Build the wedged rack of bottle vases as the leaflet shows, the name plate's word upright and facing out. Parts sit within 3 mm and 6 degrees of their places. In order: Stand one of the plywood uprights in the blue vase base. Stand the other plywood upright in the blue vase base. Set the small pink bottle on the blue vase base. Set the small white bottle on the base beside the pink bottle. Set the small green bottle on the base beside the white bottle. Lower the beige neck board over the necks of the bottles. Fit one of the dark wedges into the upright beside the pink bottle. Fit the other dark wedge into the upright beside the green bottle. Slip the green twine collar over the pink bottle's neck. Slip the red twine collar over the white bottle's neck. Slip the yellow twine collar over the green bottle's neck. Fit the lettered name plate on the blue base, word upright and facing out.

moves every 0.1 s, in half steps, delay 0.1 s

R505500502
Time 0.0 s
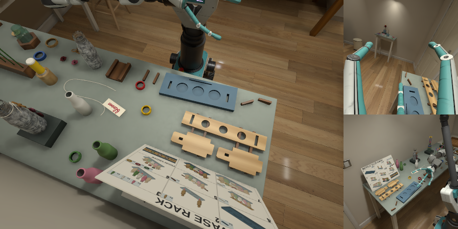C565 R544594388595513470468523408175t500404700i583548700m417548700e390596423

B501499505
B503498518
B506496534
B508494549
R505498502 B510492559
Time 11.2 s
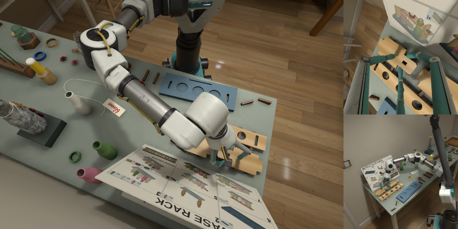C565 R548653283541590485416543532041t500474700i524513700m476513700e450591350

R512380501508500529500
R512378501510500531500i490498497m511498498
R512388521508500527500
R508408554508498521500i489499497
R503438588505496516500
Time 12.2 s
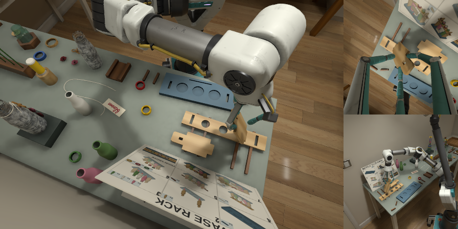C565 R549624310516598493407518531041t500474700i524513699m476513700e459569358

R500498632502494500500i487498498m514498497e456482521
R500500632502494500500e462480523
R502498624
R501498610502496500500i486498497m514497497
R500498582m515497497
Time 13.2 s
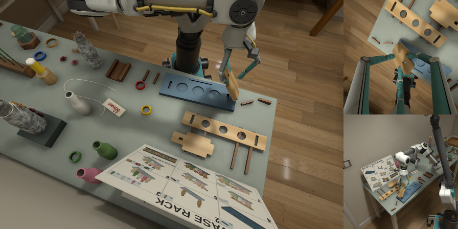C565 R548624345517598495405518527041t500474700i524513700m476513700e449563364

hold
hold
Ri483498496
hold
R496506504500498504500i483497496m517498496
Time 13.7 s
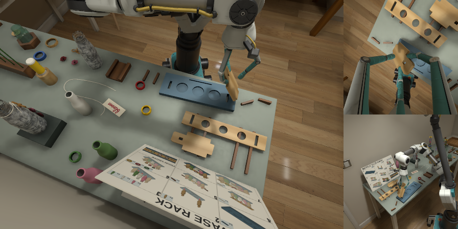C565 R548624345517598495405518527041t500474700i524513700m476513700e449563364

R489518509501498508500
R483526509503498510500i482497496
R483526509503500510500
R488522507i482497495
R494518504500500504500i481497495m518498496
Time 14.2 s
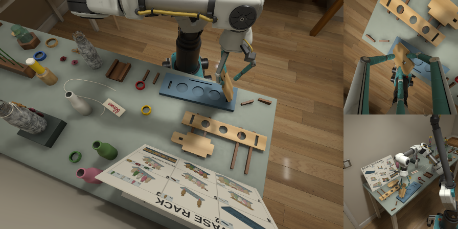C565 R545629346512599496404512527041t500474700i524513700m476513700e449564363

R492516505
R487514507m518498495
R488508507502500506500i481497495
R496502504503500512500m519498495
R518496497506500524500i480497495e568482493
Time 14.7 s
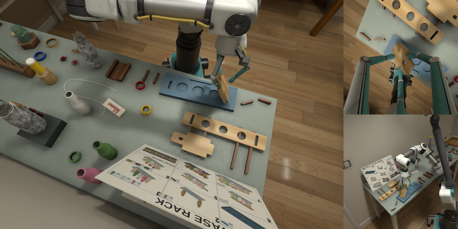C565 R542632347509600497404509527041t500474700i524513700m476513700e449565363

R539490491509500533500
R553488488511500541500
R557488488511500543500m520498495
R553492488511500543500i479497495
R547496490511500541500i479497494
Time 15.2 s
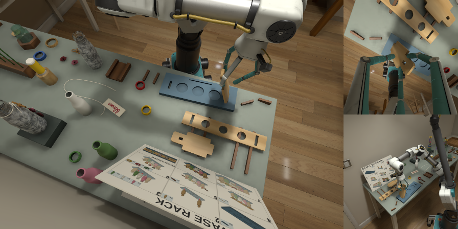C565 R549631345483598505405482526041t500474700i524513700m476513700e478562361

R541500491509500537500
R539504491509500533500e623520512
R536506493506500528500i478497494e602514520
R530508496504500520500m521497494e582514518
R522510498e551512510
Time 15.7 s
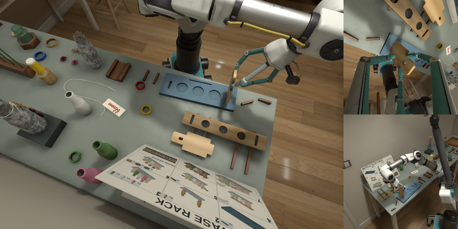C565 R556631343458590512413456524041t500474700i524513699m476513700e503564364

R514514499
R506514500
R502512502i477497494m522498494
R500508502
hold
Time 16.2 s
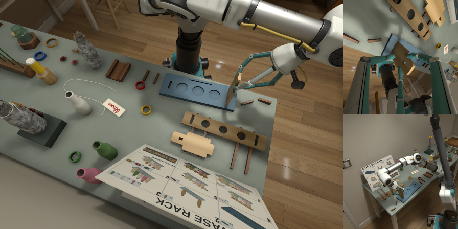C565 R558634343455589512415454524041t500474700i524513700m476513700e506566364

Rm522497494
hold
Ri476496494m523497494
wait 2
R502498502t500495499i480499494m519500494
R504500502t500489499i486503495m513503495
Rt500486500i492506496m507507496
R506500502i495506497m505506497
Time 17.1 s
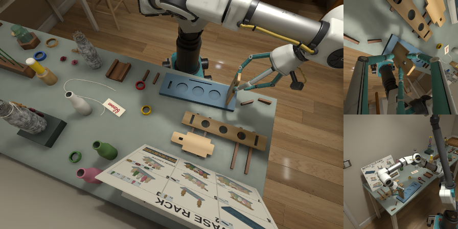C565 R558634343456589512415454524049t500465699i523516699m476516698e506566364

Ri497504498m503504498
R504500502i499502499m502502499
R504500500i501502500m500502500
Ri502502501m499502501
R504500502i504501501m497502501
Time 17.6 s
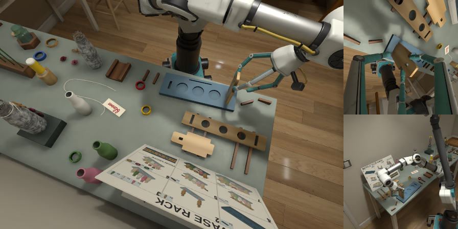C565 R559635342456589512415454524060t500459700i526522697m474523697e507567364

Ri506499501m494499501
Ri508498501m492497501
Ri506498501m493497501
Ri504499501m496499501
hold
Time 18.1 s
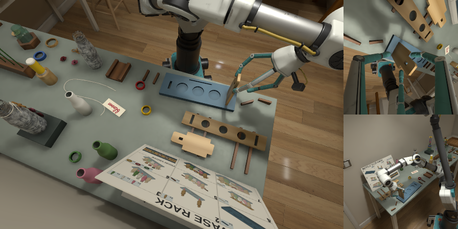C565 R559635342456589512415454524069t500459700i535521699m465521699e507567364

hold
hold
hold
hold
R500466502
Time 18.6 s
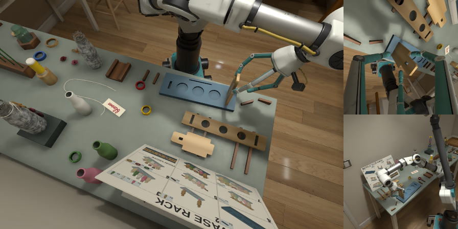C565 R559635342456589512415454524070t500459700i536521700m464521699e507567364

R500434502t500503500i498499500m502498500e510480519
R500406504493500492500t500505500i496497500m504497500e494456531
R494402504487500485500t500505500i496497500m504497500
R477418494478500476500t500504499i495497499m505498499
R458444481474500470500t500511498i486493497m514492497
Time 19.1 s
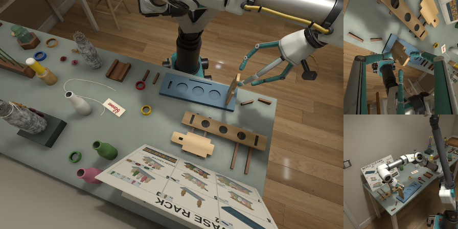C565 R559620342460592508412460526060t500464700i532518700m468518699e502557370

R439470467471500466500t500500501i499500500m501500500
R427486462471498464500t500497501
R420494456473498464500
R416496452473498464500
R410498447475498464500e331530493
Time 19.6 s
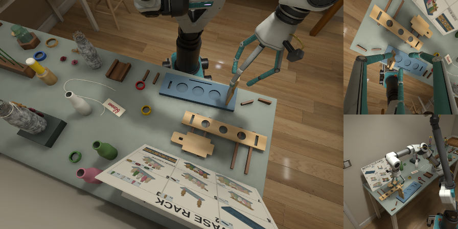C565 R547616333485598487405490531056t500465700i530517699m470517699e469550371

R405498441475496462500e327558487
R397506436479496462500e323584488
R390516430483494461500
R390534428489494463500
R396552432493494464500
